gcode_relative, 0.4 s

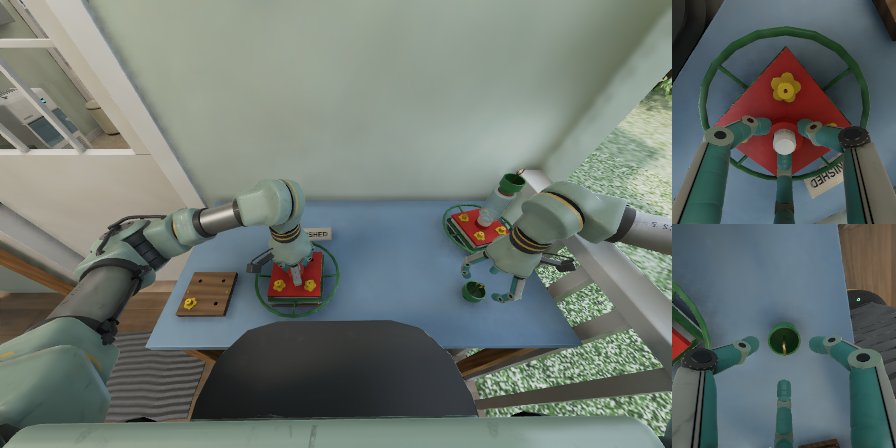R 361 -368 93, 0 0 -100, -63 78 0, 65, tips 0 -40 147, 35 20 147, -35 20 147. L 402 97 79, 0 0 -100, 25 97 0, 34, tips 0 25 145, 22 -11 145, -22 -12 145. Base. Camera 104 -3 597, 66 -1 -75, -1 -100 0

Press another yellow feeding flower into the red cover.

T2 G91 G1 X-0.1 Y0.1 Z-0.4 A0.1 B0.1 C0.0 S42.8
T2 M100 (thumb) 0.0 28.3 12.3
T2 M100 (index) 32.2 -18.3 18.3
T2 M100 (middle) -32.8 -19.5 18.4
